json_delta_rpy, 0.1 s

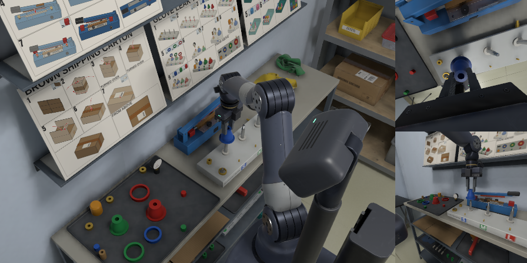R 461 -257 1019, -1 0 -100, -5 -100 0, 29. Base. Camera -157 665 2114, 45 -54 -71, -77 -64 0

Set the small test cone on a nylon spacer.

{"arm": {"position": {"x": 0.2, "y": 0.1, "z": -6.5}, "grip": 0.17}}
